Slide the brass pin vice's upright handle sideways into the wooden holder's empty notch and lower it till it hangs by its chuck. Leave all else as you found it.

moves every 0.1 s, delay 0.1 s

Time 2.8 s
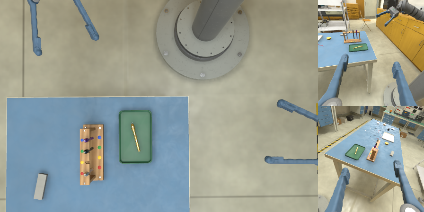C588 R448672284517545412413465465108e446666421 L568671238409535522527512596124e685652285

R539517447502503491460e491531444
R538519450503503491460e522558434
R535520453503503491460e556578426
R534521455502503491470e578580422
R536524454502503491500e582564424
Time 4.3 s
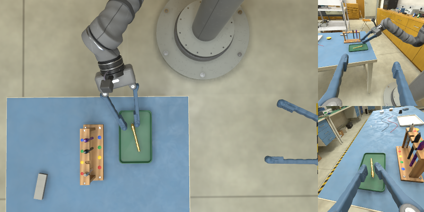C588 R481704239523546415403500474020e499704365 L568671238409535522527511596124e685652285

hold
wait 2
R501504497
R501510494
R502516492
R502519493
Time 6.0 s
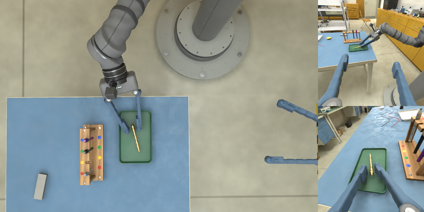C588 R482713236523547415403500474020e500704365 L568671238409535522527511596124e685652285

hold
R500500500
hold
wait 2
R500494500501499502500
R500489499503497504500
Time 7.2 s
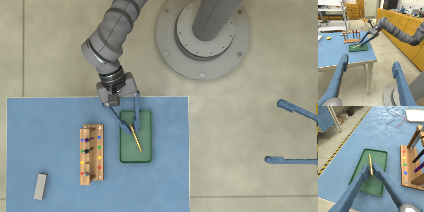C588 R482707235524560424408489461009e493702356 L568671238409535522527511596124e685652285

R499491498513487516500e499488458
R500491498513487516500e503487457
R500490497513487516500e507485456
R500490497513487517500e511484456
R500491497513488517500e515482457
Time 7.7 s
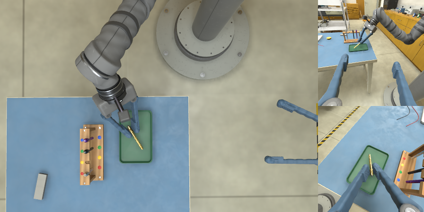C588 R482704234521578441422477442009e495697339 L568671238409535522527511596124e685652285

R501491498513488517500e518481459
R502491498513488516500e520480461
R502492497513487516500e516480464
R502492497513487516500
R501492497513487517500
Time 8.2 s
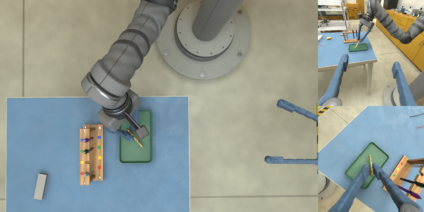C588 R482700233510590459440473425009e502689323 L568671238409535522527511596124e685652285

R501492497513487517500e512481473
R498491495513487516500e516479473
R495490493512488516500e516477472
R489488490512488516500e510475473
R484488487512487517500e502475474
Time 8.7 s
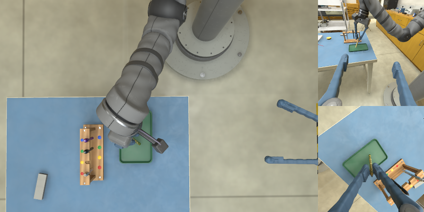C588 R481697231494597476461476411009e507680312 L568671238409535522527511596124e685652285

R479488485512487517500e492474475
R476488482512487516500
R473489481512487516500
R471491480512487516500
R471494480512487516500
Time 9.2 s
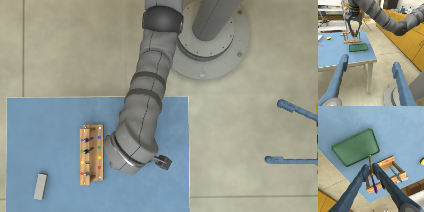C588 R471692224474596491483486402009e500669302 L568671238409535522527512596124e685652285

R472496481511488516500
R474498482510489514500
R476499485508490512500
R480500488506493508500
R485500491503496505500
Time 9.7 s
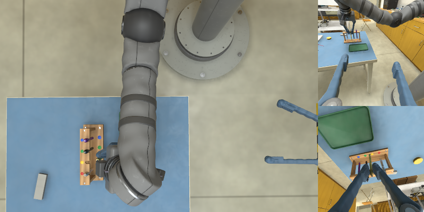C588 R461691217457590499500499400009e490659296 L568671238409535522527511596124e685652285

R491500494501498502500
hold
hold
hold
hold
R498500500499500500500
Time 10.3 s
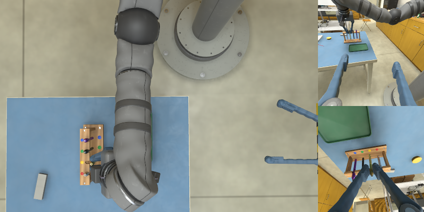C588 R459691215455589499502500400009e488657296 L568671238409535522527511596124e685652285

R495501500
R494501501
R494501500499500500500
R494500500e492500502
R494500500
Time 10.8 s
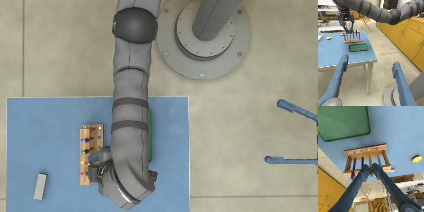C588 R457691215455589498502499400009e486657296 L568671238409535522527511596124e685652285

R494499500
R495500500
R496500500
R496500500
R497501500
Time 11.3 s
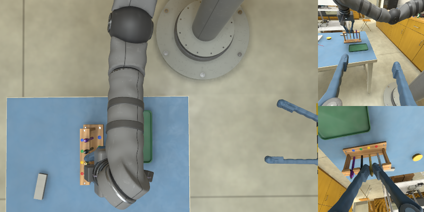C588 R455691215455589498502499400009e484657297 L568671238409535522527511596124e685652285

R498503500
R499504500
R500504500
R500503500
hold
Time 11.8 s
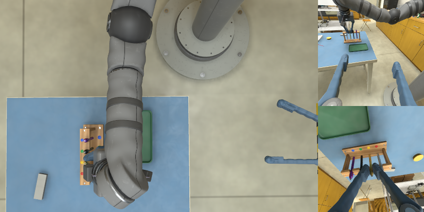C588 R454693215455589498502499400009e484657297 L568671238409535522527512596124e685652285

hold
R500501500500500499510
R500501500500500499504
hold
R500501500500500500500
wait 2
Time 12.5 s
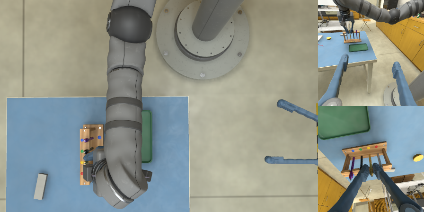C588 R454693215456590498502498400013e484657297 L568671238409535522527511596124e685652285

hold
R502498501
R505495501
R510488500
R515481500
R522472500
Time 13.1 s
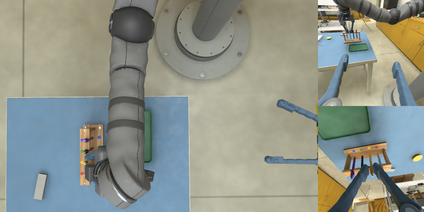C588 R457690215456590498501498400013e486657296 L568671238409535522527511596124e685652285

R528466501500500500540
R530464501500500500540
R528466501501500500540
R522474501501500501540
R515482500501500501540
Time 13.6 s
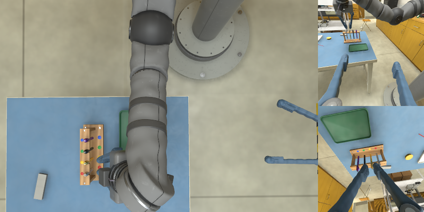C588 R468676216456590498502498400026e498654293 L568671238409535522527511596124e685652285

R508490500501500501534
R503495500
hold
hold
hold
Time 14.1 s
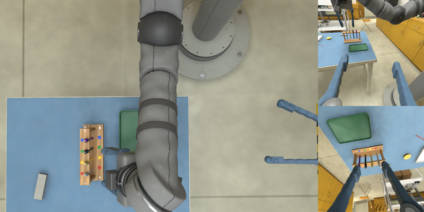C588 R470674216455589498502499400060e501652292 L568671238409535522527512596124e685652285

hold
hold
hold
hold
hold
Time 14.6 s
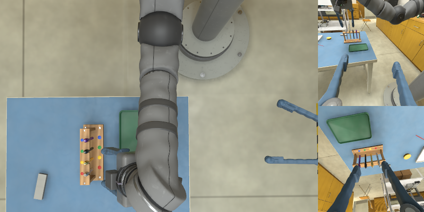C588 R470674216455589498502499400060e501652292 L568671238409535522527511596124e685652285

hold
hold
hold
hold
hold
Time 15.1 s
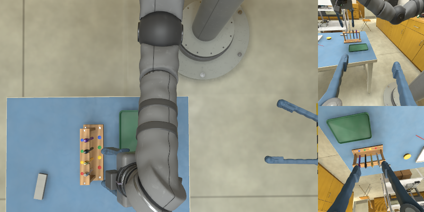C588 R470674216455589498502499400060e501652292 L568671238409535522527511596124e685652285

done
